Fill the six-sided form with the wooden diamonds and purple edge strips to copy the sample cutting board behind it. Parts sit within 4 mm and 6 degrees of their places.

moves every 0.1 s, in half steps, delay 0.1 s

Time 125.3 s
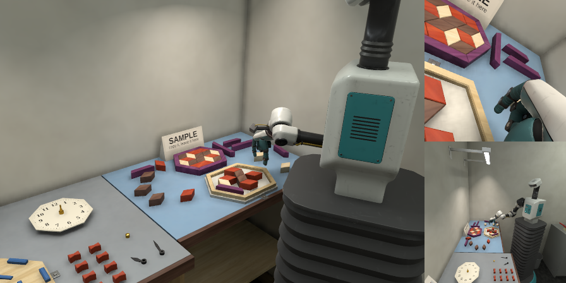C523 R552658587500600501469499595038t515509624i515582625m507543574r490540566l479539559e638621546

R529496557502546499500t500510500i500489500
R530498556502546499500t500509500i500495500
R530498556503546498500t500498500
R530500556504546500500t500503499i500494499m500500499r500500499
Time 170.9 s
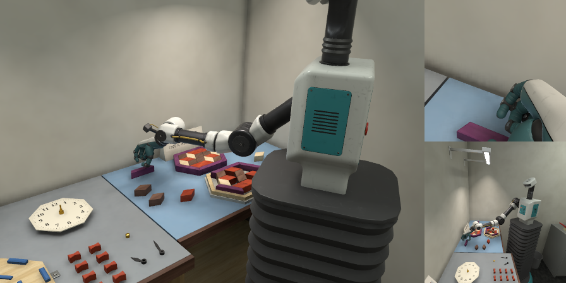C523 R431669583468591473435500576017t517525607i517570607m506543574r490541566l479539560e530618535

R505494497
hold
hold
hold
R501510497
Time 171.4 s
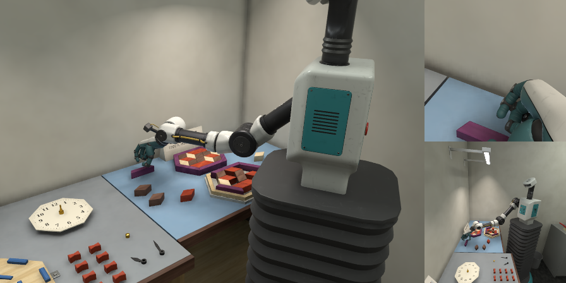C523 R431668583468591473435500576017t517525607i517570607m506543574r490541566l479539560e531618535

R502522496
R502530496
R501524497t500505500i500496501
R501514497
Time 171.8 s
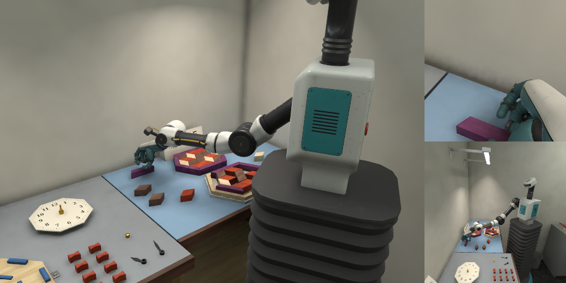C523 R431674583468591473435500576016t517526607i517569607m506543574r490541566l479539560e530617535

R501506497500500500500i500495500
Rt501502500i501495500
Ri501495500
Ri501495500
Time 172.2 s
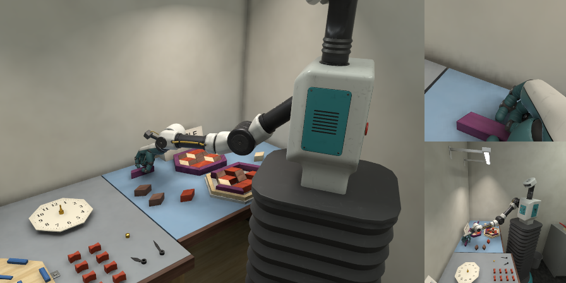C523 R431675583468591473435500576009t517530607i518564608m506543574r490541566l479539560e529617535

R503498498t500502500i500497500
Rt500500499i500498499
Rt500503498i500497498m500500498r500500498l500500498
Rt500505497i501494497m500500497r500500497
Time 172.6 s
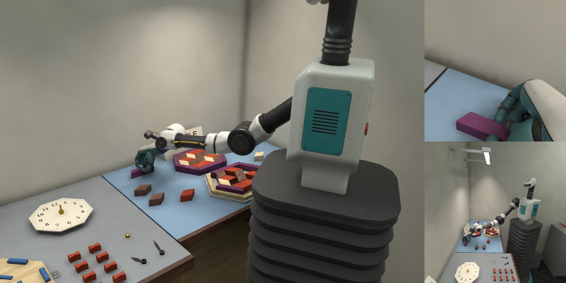C523 R431675583468591473435500576007t518530607i518561608m506543574r490541566l479539560e529617535

R501488497i501495497m500500497l501500497
R501470497t500506498i501493497m500500497r500500497l501501497
R501452497m500500497r500500497
R502442496m500500497l500500498
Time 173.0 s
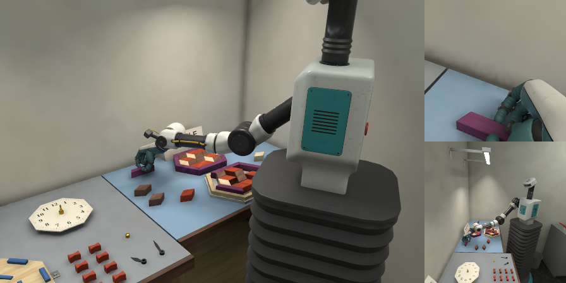C523 R431672583468591473435500576006t518531606i518561608m506544570r490540562l479540556e530618535

R509442499500508500500m500500497r500500497l500500498
R520450502500518500500
R536464507500532500500m500500497r500501497l500501498
R552472514500546500500
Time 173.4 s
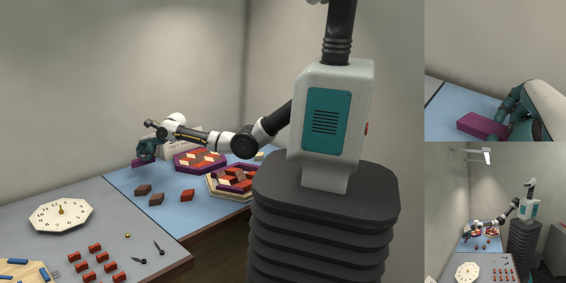C523 R435662584465591477445500584006t518531607i518561608m506544567r490541559l479540554e534622532

R565480516500556500500m500500497r500501498l500501498
R570484517500562500500
R568486518500564500500m500501498r499501498
R568488518500564500500
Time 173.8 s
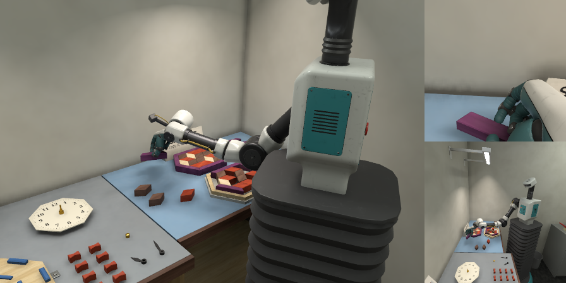C523 R448658589458591493484500599006t518531607i518561608m506544564r490542557l478541552e541629526

R568492518500564500500
R571494519499564498500
R569494520501564497500
R570496517501564497500
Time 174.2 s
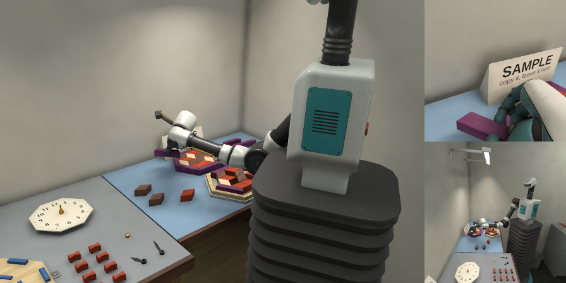C523 R461657593458591509523501597007t518531607i518561608m506545563r490542556l478541551e543630524

R567498516500564500500
R568498518500564500500
R568500521502562499500
R564506518501558497500
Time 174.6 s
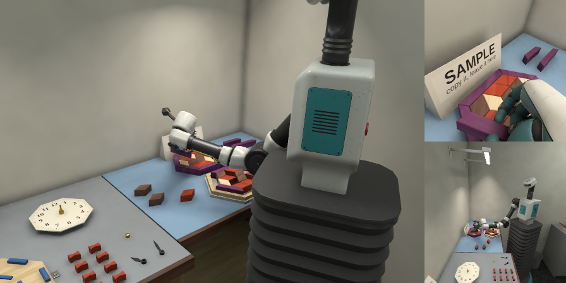C523 R475658597466590526563501578007t518531607i518561608m506545563r490542556l478541551e543630525

R554510513499550498500
R540512509499538498500
R525508507499524498500
hold
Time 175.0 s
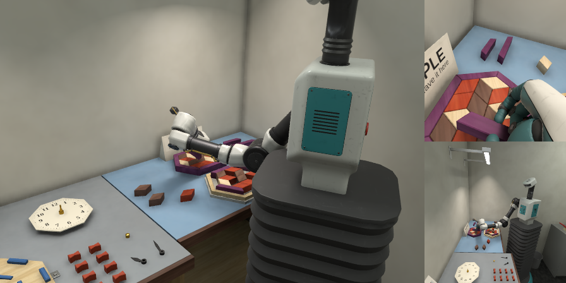C523 R485660601477591536584500554007t518531607i518561608m506545563r490542556l478541551e542629528

R503498498500502500500
hold
hold
hold
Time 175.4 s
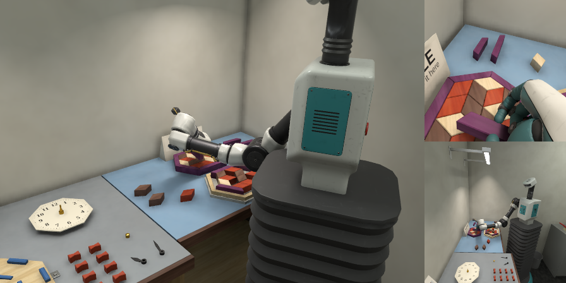C523 R486661601478591536585500552007t518531607i518561608m506545563r490542556l478541551e542629529

B498505498
B495515495
B492526490
B489535487
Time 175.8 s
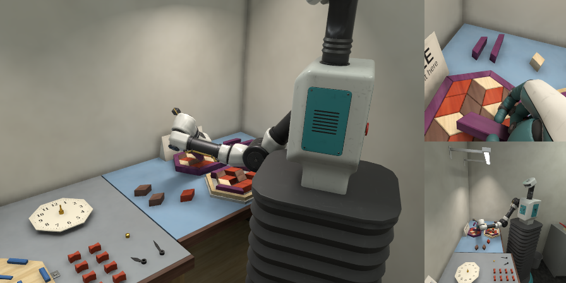C523 R487661599478591536586500552007t518531607i518561608m506545563r490542556l478541551e542629523

B485543484
B483549482
B483552480
B484552480
